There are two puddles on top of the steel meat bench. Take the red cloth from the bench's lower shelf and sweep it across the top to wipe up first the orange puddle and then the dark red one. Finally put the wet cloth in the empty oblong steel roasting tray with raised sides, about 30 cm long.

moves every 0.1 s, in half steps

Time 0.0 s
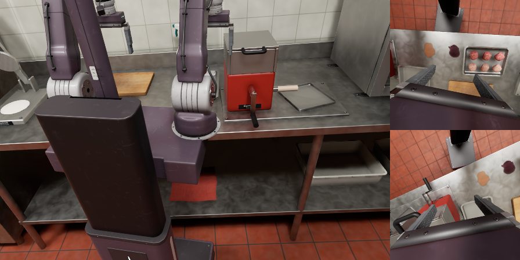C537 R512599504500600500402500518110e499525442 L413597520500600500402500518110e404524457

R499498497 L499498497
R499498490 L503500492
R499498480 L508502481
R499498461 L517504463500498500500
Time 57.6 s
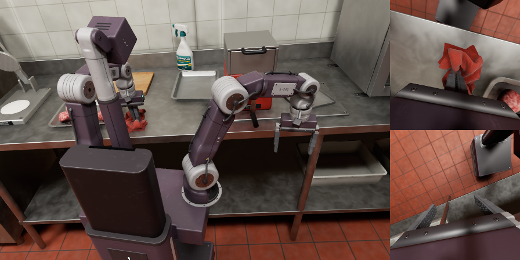C537 R579672440500600500402500518110e518598422 L422673508503599513400503500003e402593437

L497502574
L477502568
L458502542
L447500508
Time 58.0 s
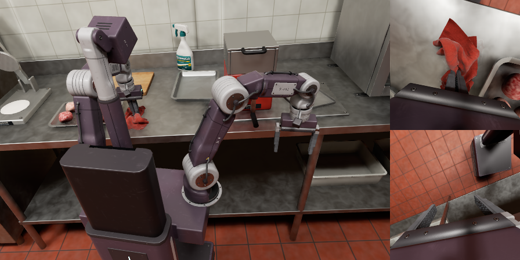C537 R579672440500600500402500518110e518598422 L417673518503599513400503500003e404595448

L450500470
L463502443
L484502425
L504502421
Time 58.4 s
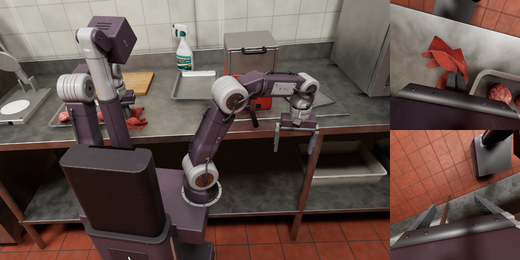C537 R579672440500600500402500518110e518598422 L412673507503599514400503500003e401593437

L525502433
L541502453
L549502491
L548502529
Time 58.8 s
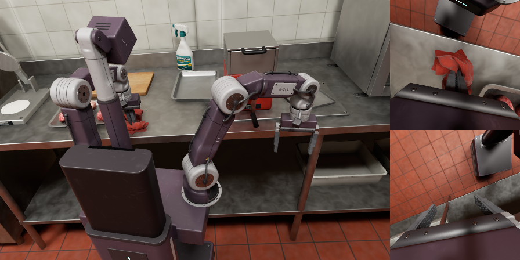C537 R579672440500600500402500518110e518598422 L420673500502599514400503500003e400593430

L535502559
L518502574
L498502580
L481500576
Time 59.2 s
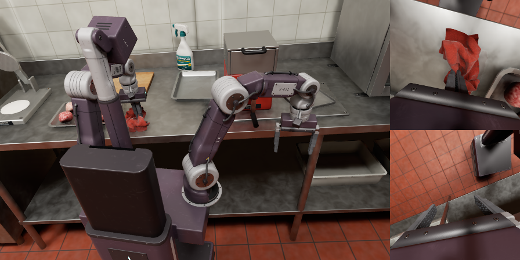C537 R579672440500600500402500518110e518598422 L423673515503599513400503500003e404594444

L459500555
L446502527
L446502488
L454500453
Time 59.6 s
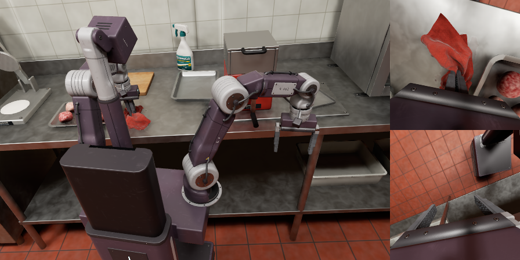C537 R579672440500600500402500518110e518598422 L413673517504599513400504500003e403595448

L471500431
L488502423
L509502424
L528502435
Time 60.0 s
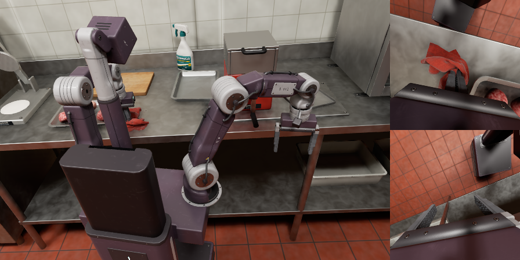C537 R579672440500600500402500518110e518598422 L413673502503599514400503500003e401593433

L545502465
L553502496
L546502535
L533502562
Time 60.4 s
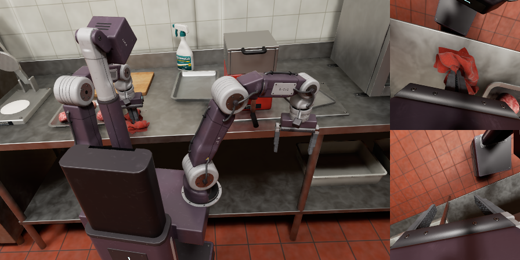C537 R579672440500600500402500518110e518598422 L422673504502599513400502500003e401593434

L513502578
L495502580
L474502569
L455500550
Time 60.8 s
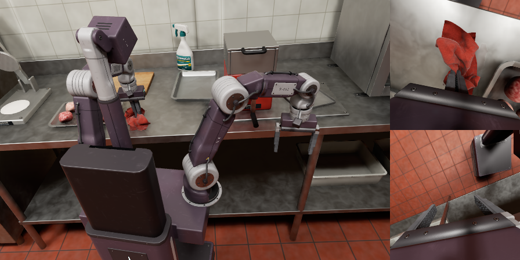C537 R579672440500600500402500518110e518598422 L420673518503599513400503500003e404594447

L446500513
L449502476
L466500446
L484500437
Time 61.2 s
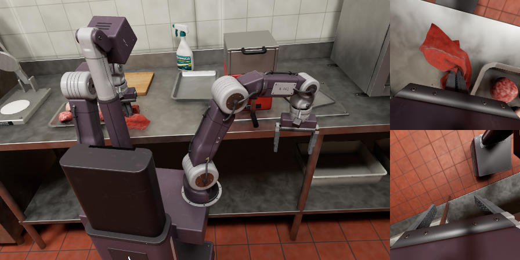C537 R579672440500600500402500518110e518598422 L412673512503599514400504500003e402593443

L507502449
L527502470
L542502499
L547502519
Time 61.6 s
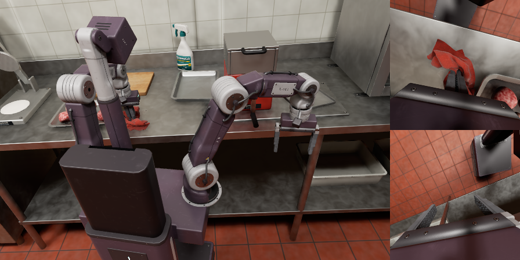C537 R579672440500600500402500518110e518598422 L418673507503599514400503500003e402593437

L552502530
L554502531
L557502523
L558500514
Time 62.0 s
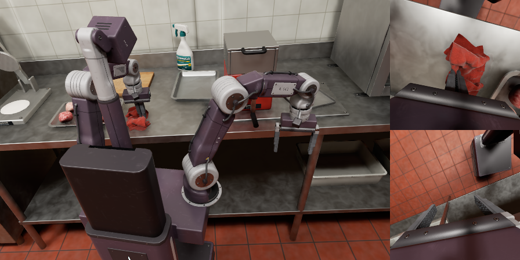C537 R579672440500600500402500518110e518598422 L429673512502599513400502500003e405594444

L558500500
L554494487
L541468484
L527440489499502497500
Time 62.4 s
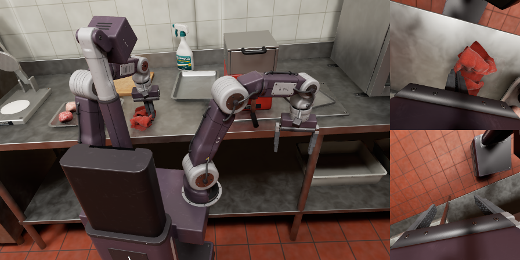C537 R579672440500600500402500518110e518598422 L439669510502599513400502500003e408594445

L513412494499502494500
L508398498497500493500
L522398500499500494500
L544406502499500494500
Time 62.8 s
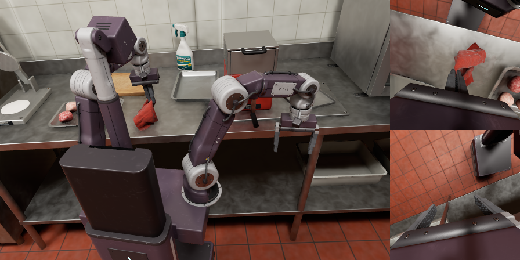C537 R579672440500600500402500518110e518598422 L443649509506599513400506500003e408594446

L566416505502500494500
L577428507502500494500
L568446506
L548462503501500496500
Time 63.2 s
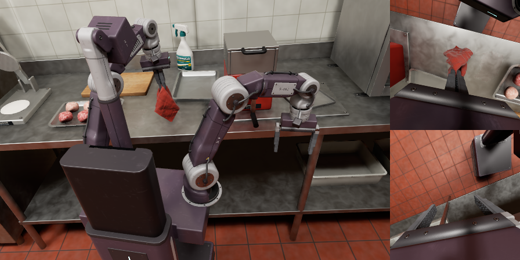C537 R579672440500600500402500518110e518598422 L457635510509599514400509500003e418599456

L525480502
hold
hold
hold
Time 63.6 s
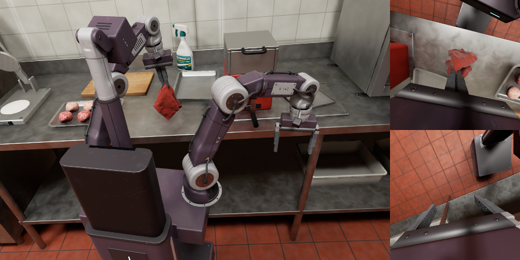C537 R579672440500600500402500518110e518598422 L459634511510599514401510500003e421601458

hold
hold
hold
hold
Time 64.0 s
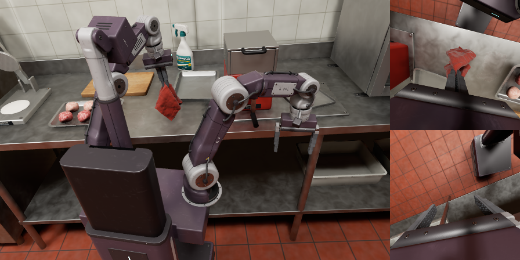C537 R579672440500600500402500518110e518598422 L460634511510599514401510500003e421601458

hold
hold
hold
hold
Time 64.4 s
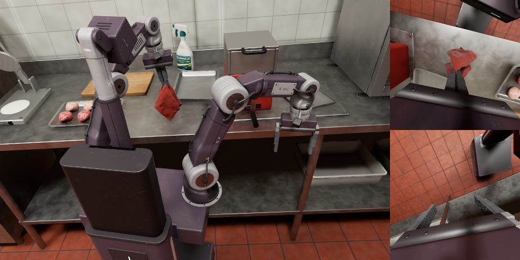C537 R579672440500600500402500518110e518598422 L460634511510599514401510500003e421601458

hold
hold
hold
hold
